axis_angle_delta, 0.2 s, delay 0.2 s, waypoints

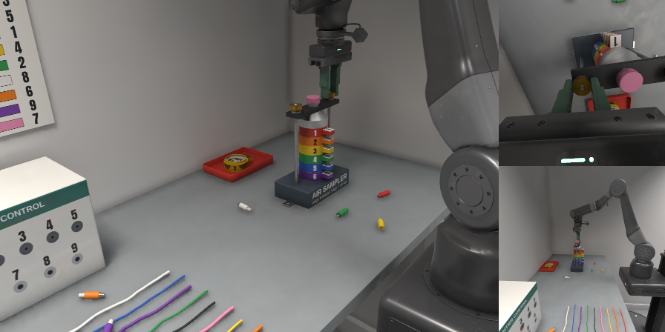R 526 -263 1048, 0 0 -100, 6 100 0, 26. Base. Camera -73 635 1323, 65 -65 -40, -72 -69 -5

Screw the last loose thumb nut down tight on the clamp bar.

position: 0.0 0.0 0.1; rotation: 0.01 0.01 -1.00 5.8; gripper: 3.8
base: 0.0 0.0 0.0
